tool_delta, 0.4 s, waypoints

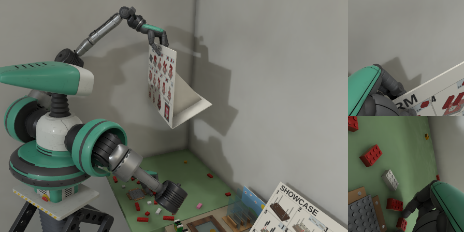R -74 864 1112, 41 87 -26, 55 -1 84, 10, tips 13 29 124, 15 64 125, 7 44 65, -10 43 57, -22 41 52. L -46 204 1206, 28 92 -29, -95 22 -21, 0, tips 15 -35 124, 21 -48 125, 5 -46 123, -12 -45 121, -28 -49 109. Base. Camera 878, 1 38 92, 100 -3 0

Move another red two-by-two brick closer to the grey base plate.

R480515483496501490501t501500500i500502501m500499503r500498502l501499502 L500499499500500500500t501472488i497523487m501511492r500501499l500500500
